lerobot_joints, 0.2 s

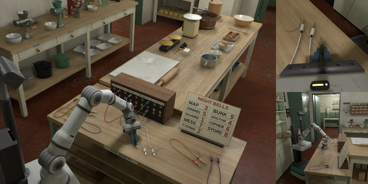R joints -11 40 93 -38 70 135, 599 -26 20, -15 -62 -77, -98 22 1, 13. Torso joints 390. Base. Camera -282 -1109 1297, 53 65 -54, 80 -60 6
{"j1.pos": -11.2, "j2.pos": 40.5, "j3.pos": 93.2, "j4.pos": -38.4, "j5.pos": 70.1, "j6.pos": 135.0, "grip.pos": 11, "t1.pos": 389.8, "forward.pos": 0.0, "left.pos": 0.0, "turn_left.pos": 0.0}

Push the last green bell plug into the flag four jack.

{"j1.pos": -12.9, "j2.pos": 37.5, "j3.pos": 94.0, "j4.pos": -39.5, "j5.pos": 70.4, "j6.pos": 131.5, "grip.pos": 0, "t1.pos": 389.9, "forward.pos": 0.0, "left.pos": 0.0, "turn_left.pos": 0.0}
